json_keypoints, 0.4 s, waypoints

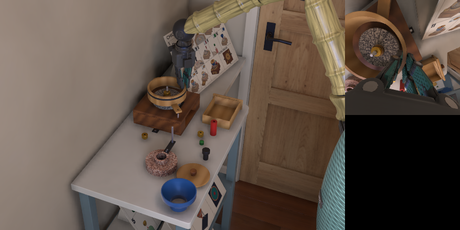R 708 -496 148, 0 0 -100, -86 -51 0, 11. Camera 505 1055 1158, 13 -79 -60, -99 -16 0
{"arm": {"points": [708.6, -495.7, 267.6, 721.6, -488.1, 147.5, 694.7, -503.9, 147.7]}}

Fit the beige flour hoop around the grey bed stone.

{"arm": {"points": [707.2, -495.6, 262.8, 715.9, -490.8, 142.8, 698.6, -500.9, 142.8]}}
